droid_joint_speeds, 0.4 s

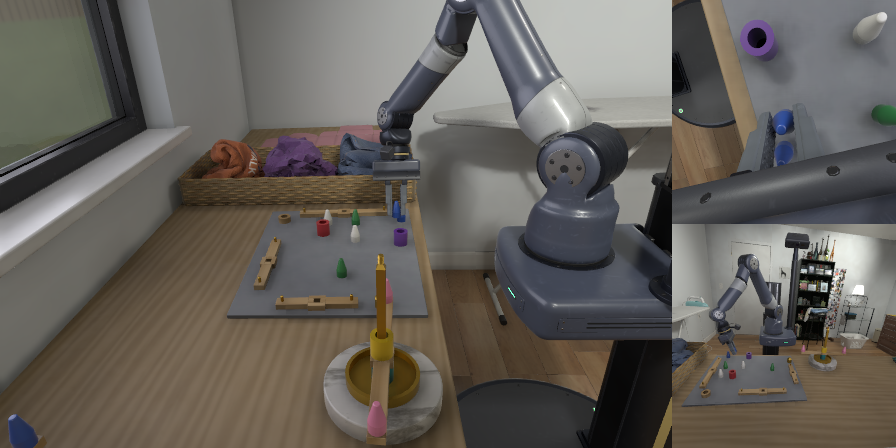R joints 47 44 94 16 58 33, 360 -242 56, 0 34 -94, 100 0 0, 20. Torso joints 479. Camera 422 775 524, 8 -89 -44, -100 -6 -5

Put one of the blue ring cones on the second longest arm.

[0.03, 0.12, -0.39, -0.05, 0.26, 0.05, 0.91, 0.000]
